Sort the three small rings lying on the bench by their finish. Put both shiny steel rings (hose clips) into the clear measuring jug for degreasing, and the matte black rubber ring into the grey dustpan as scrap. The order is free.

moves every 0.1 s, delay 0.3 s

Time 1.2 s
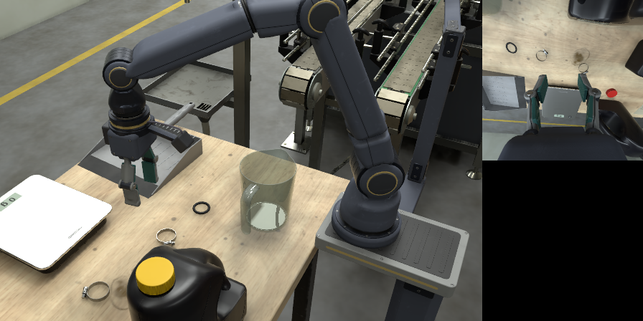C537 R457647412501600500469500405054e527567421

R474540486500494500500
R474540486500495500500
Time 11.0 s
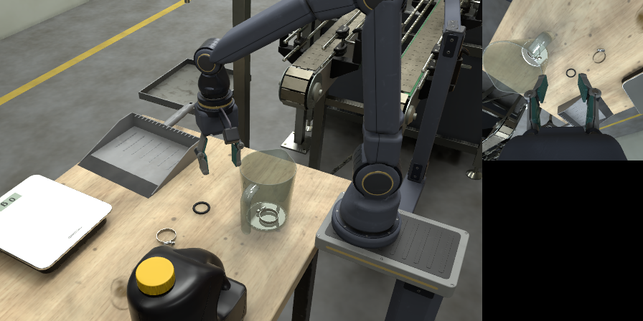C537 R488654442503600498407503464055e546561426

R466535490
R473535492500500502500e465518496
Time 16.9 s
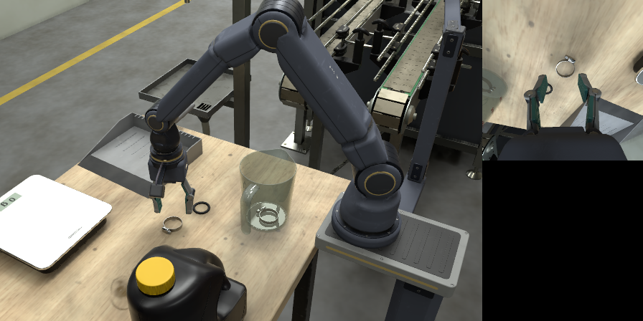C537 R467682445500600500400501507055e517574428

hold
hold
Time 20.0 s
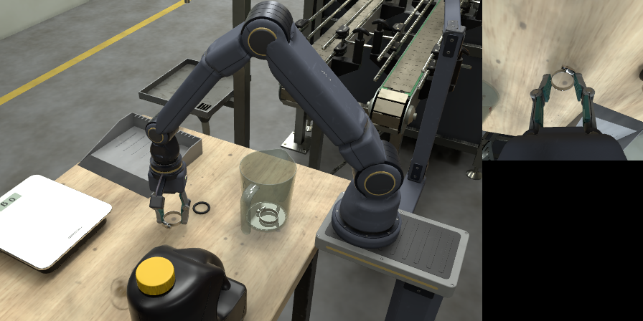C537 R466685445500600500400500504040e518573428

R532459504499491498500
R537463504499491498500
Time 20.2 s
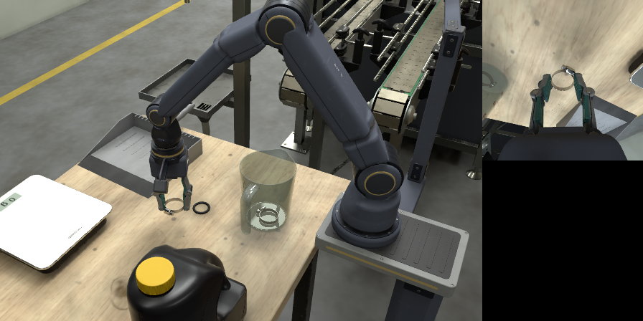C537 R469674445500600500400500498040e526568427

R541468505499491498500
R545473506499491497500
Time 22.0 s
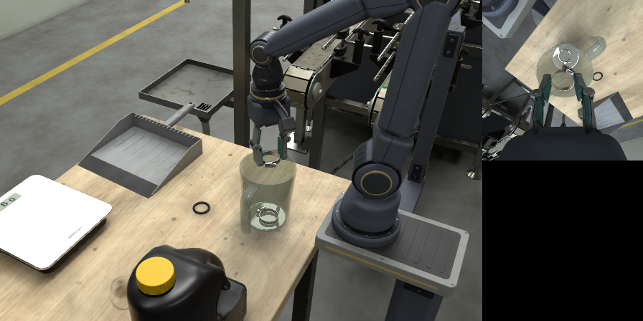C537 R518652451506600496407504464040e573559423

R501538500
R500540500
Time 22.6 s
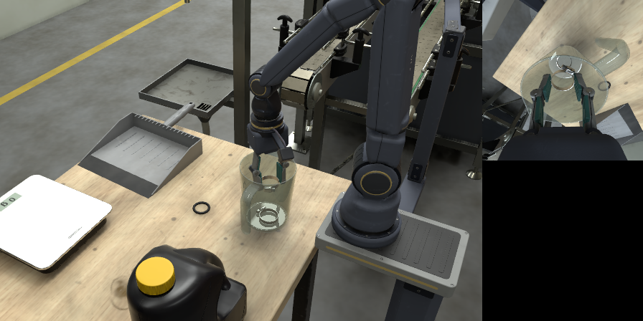C537 R518673451506600496407505464040e553560428

R500517500500500500510
R500508500500500500507
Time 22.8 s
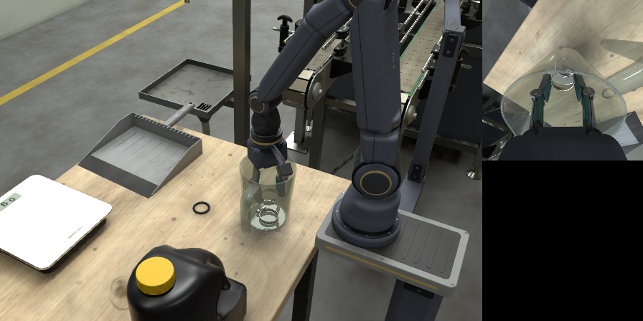C537 R518681451506600496407505464040e544561430

R500502500
hold
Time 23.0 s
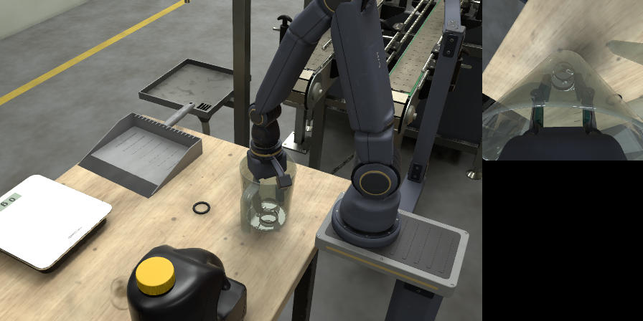C537 R518686451506600496407505464040e539563432

hold
hold
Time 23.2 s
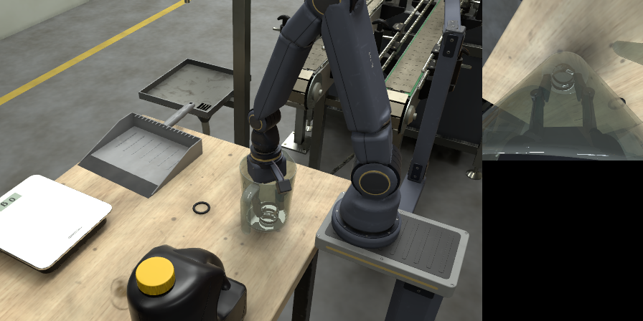C537 R518688451506600496407505464043e539563432

hold
hold
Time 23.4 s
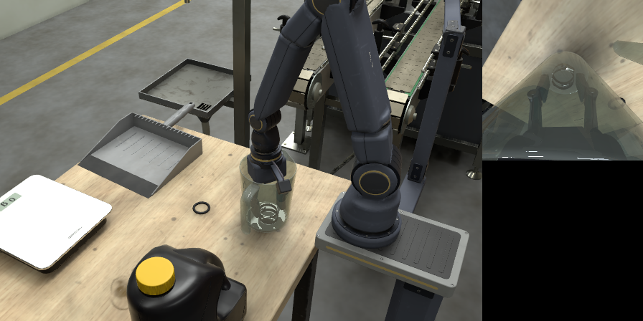C537 R518688451506600496407504464047e539563432

R500487500
R500473500
R500463500500501500500
R499456500
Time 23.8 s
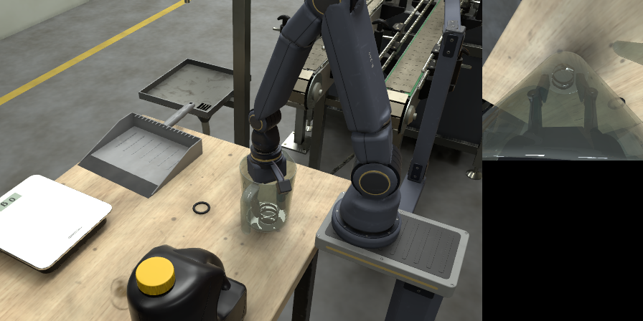C537 R518687451506600496407505464047e542562431

R498451500501501501500
R496451501501501501507
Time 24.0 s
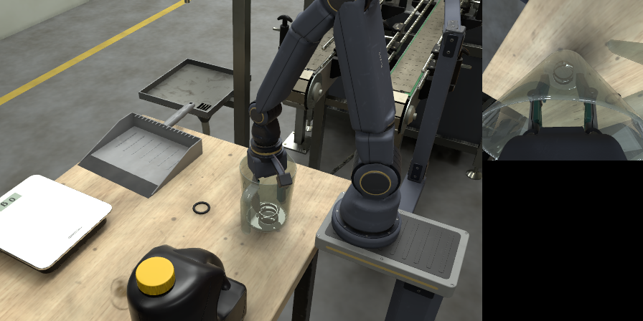C537 R518680451506600496407504464048e551560428

R486455504500502500500
R475460506500502500500
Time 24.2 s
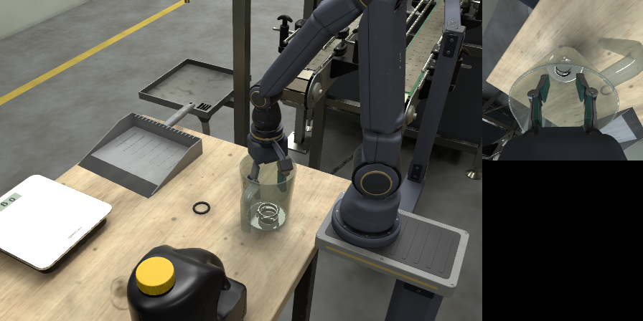C537 R518669451505600497406504465047e563559425

R465469507
R458479508501501501500
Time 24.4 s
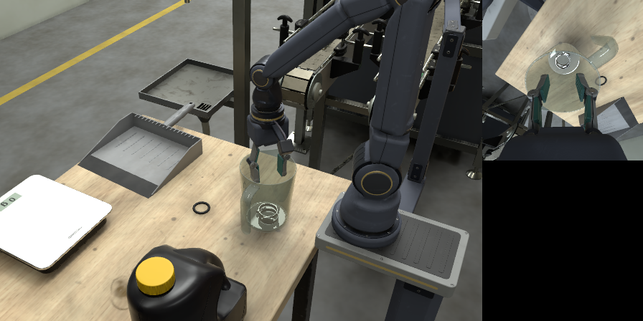C537 R516658451504600497406503466047e568559424

R455496509501502501500
R456514509
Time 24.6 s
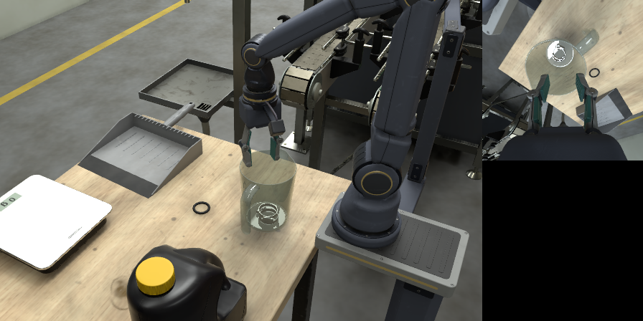C537 R510650453504600498406503467051e565559424

R463529507500501501500
R471539506501502502500
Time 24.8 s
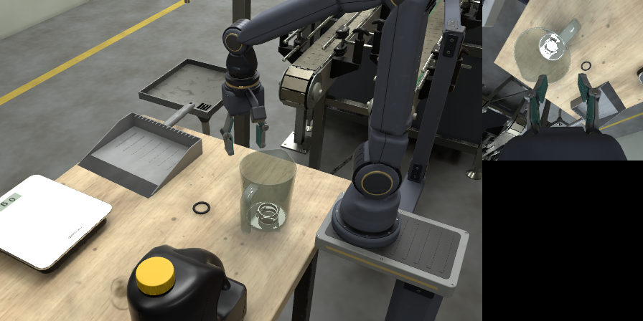C537 R500646454503600498405502468054e557559426

R479545505
R485547504501501502500
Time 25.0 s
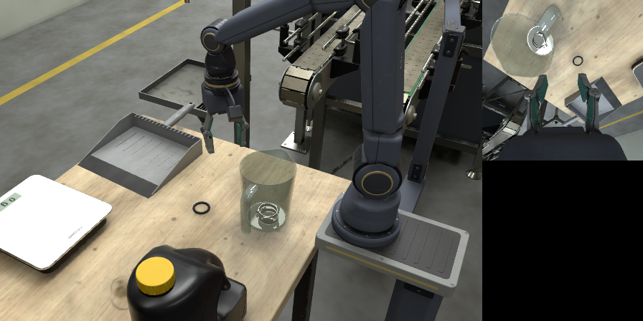C537 R491651456503600498405503469054e546561428

R490545502501501502500
R493540501501502502500
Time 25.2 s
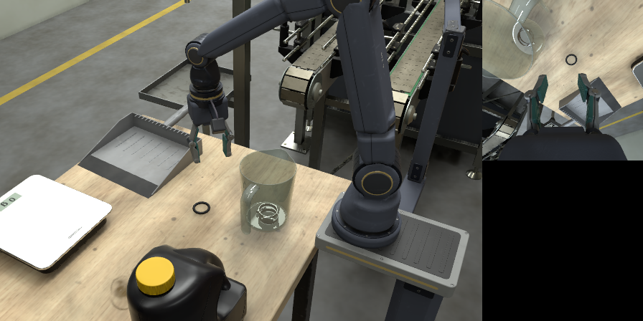C537 R485660458502600499404502470054e537563430

R495530501
R498521501
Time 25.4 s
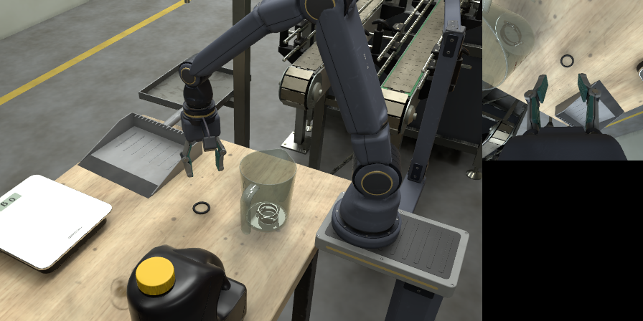C537 R482671458502600499404501471054e530567432

R500511501
R500503500
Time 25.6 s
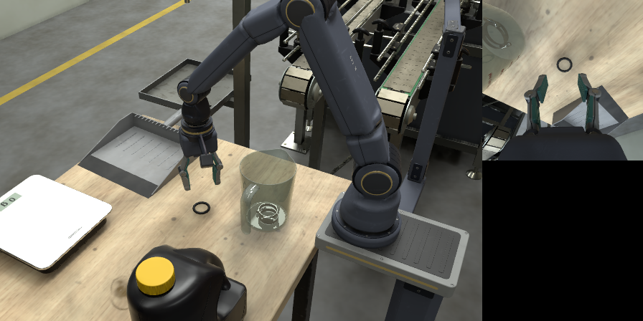C537 R481679458501600500404501472054e525569433

hold
hold
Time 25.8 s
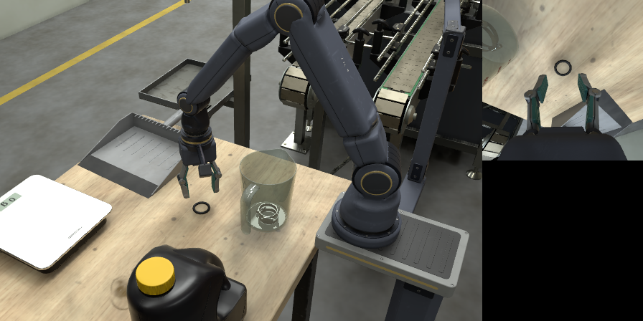C537 R480683459500600500404500473055e523570434

hold
hold
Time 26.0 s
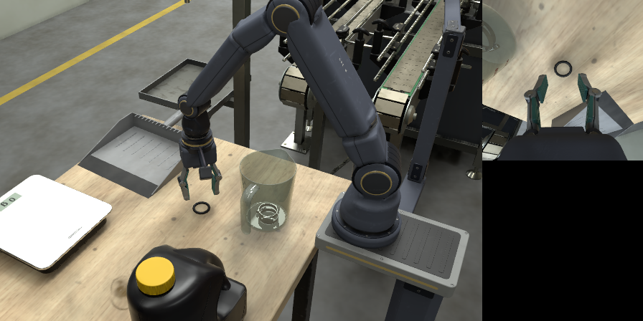C537 R480683459500600500404500472055e523570434

hold
R500513500
R500525500
R500525500
R500519500
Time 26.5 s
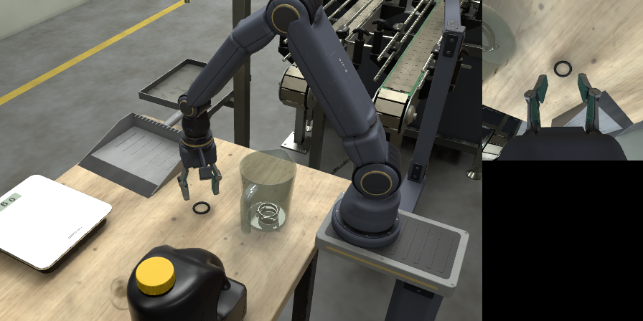C537 R480683459500600500404500472054e522571434

R500510500
hold
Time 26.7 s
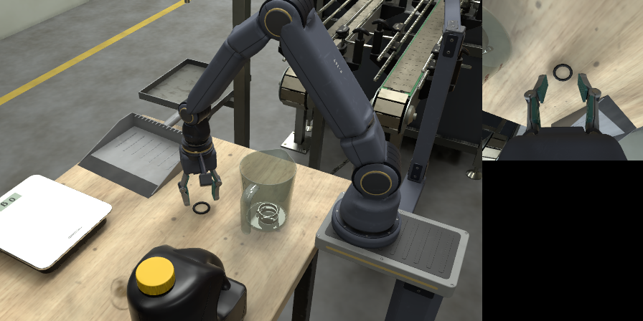C537 R480690459500600500404500473055e518574436

hold
R500500500500500500476
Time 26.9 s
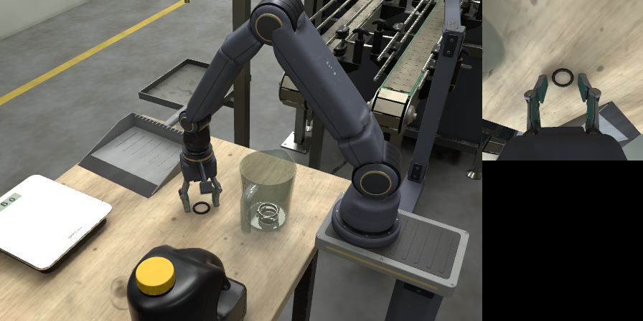C537 R480694459500600500404500472055e517575436

hold
hold
hold
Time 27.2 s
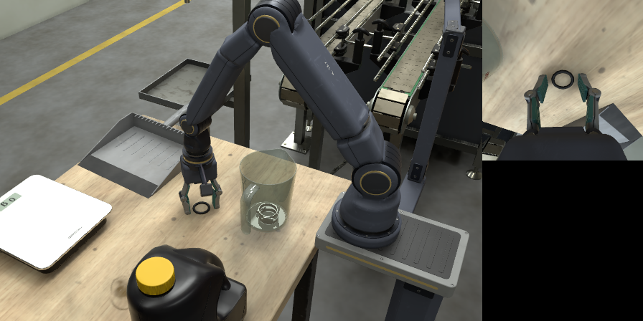C537 R480694459500600500404500472055e517575436

hold
hold
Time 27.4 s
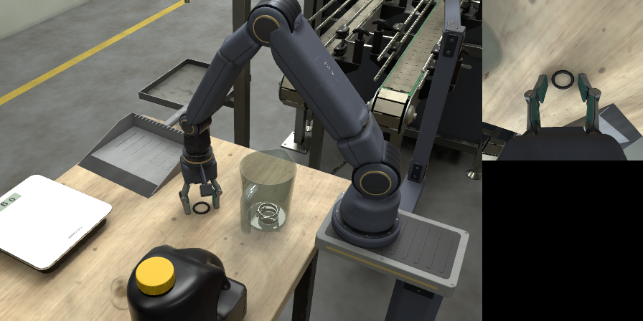C537 R480694459500600500404500472051e517575436

hold
hold
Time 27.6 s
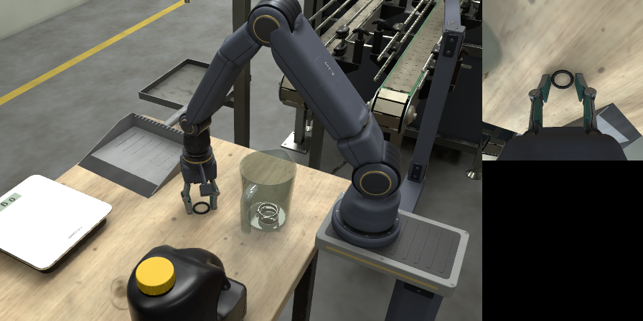C537 R480693459500600500404500472038e517575436

hold
hold
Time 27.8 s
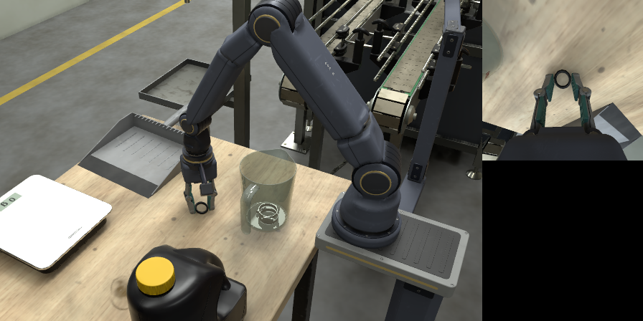C537 R480693459500600500404500473031e517575436

R499489502
R496478506
R488472516
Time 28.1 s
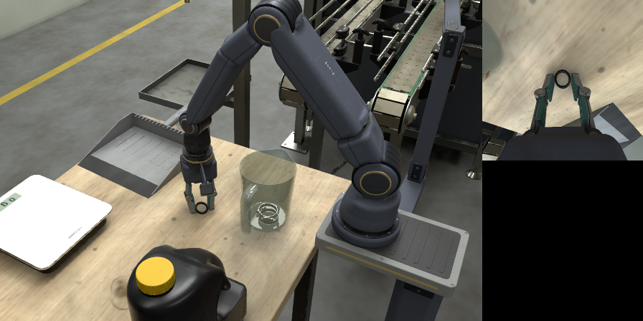C537 R480693459500600500404500472031e517575436

R481472526
R476477533
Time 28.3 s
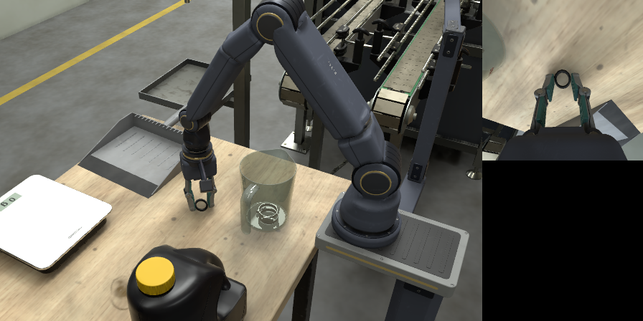C537 R479688460500600500404500473031e519573436

R473484537
R472489540
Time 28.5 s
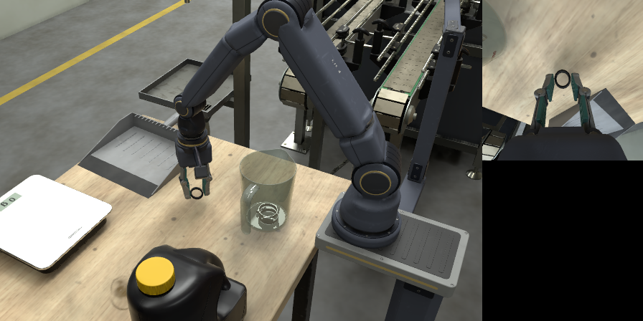C537 R475682465500600500404500472031e520573437

R472493540
R471498540
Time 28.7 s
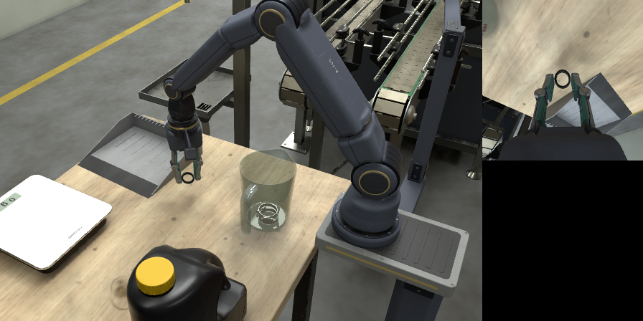C537 R469678474500600500404500472031e518575440

R471503540
R472510539
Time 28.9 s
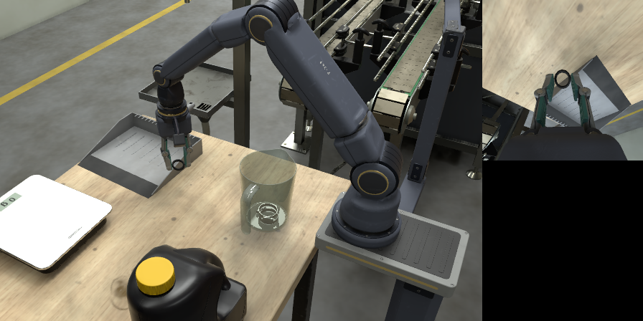C537 R463676483501600500404501473031e514580445

R474517536
R480524528
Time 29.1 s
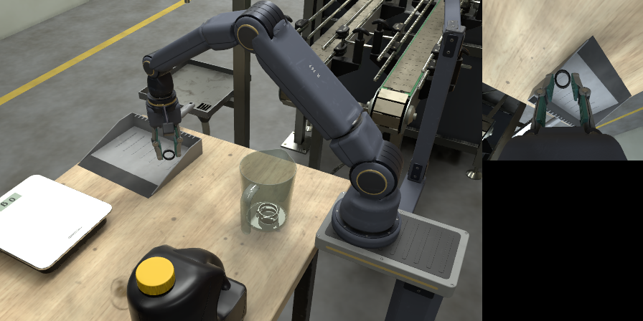C537 R456677492501600500404501472031e509587450

R486528518
R493526509
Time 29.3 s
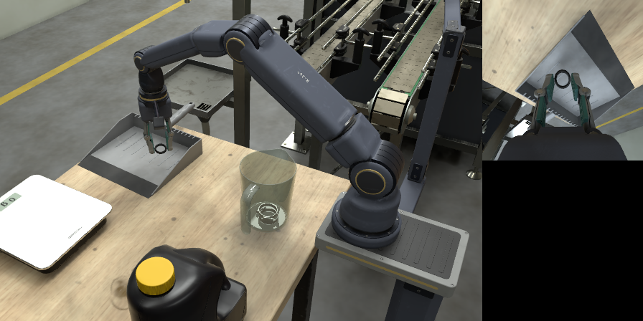C537 R451680500501600500404501473031e504596456

R498520503
R500510500
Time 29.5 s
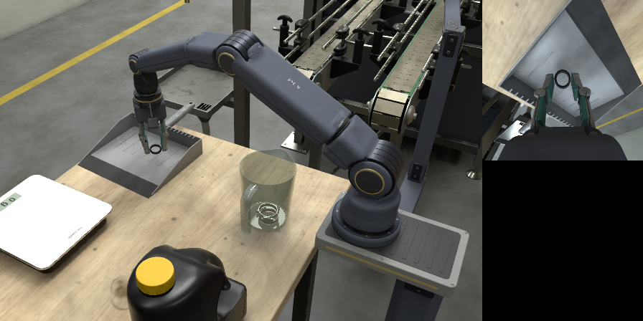C537 R448686504501600500404501472031e502604460

R500503500
hold
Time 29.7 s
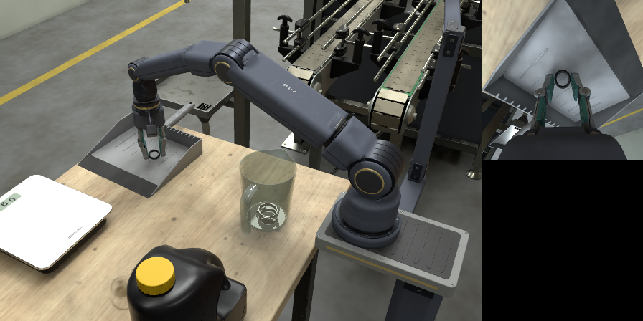C537 R447691505501600500404501472031e501607461

hold
R500500500500500500524
